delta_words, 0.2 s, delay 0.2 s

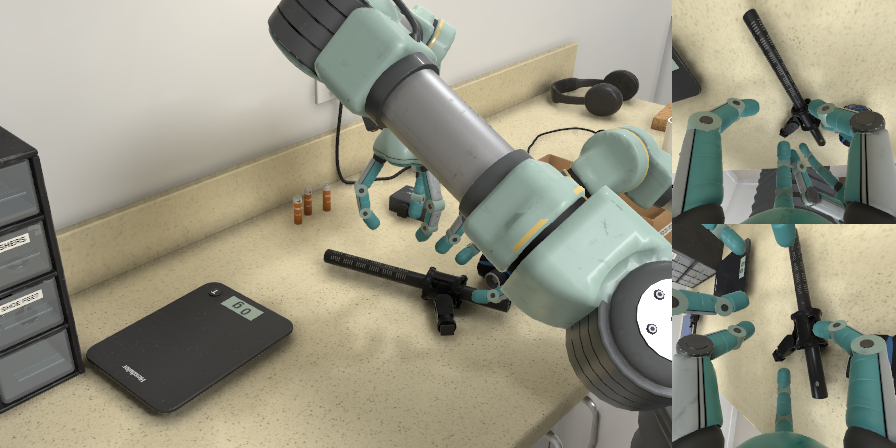R 170 534 843, -77 63 -4, 62 77 17, 75, tips 0 -45 146, 39 23 147, -39 23 147. L 91 489 887, -4 100 -8, 46 9 88, 64, tips 0 40 146, 35 -20 147, -34 -20 147. Camera 1514, 0 49 87, 100 0 0

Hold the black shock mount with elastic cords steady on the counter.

R left 9 down 34 away 8 tipaway 0 open 1t500500500i500500500m500500500 L right 0 open 1t500500500i500500500m500500500
